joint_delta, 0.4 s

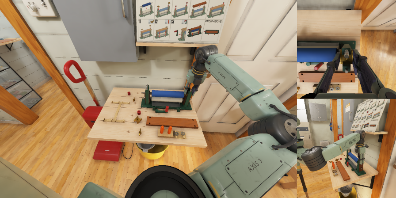R joints 50 99 -76 90 -84 97 25, 791 -35 135, 12 4 -99, 29 -96 0, 33. Torso joints 606. Base. Head 21 43. Camera 233 30 540, 68 26 -69, 36 -93 0

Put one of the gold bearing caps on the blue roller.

R500500500499500500499515 B500500500 E499499
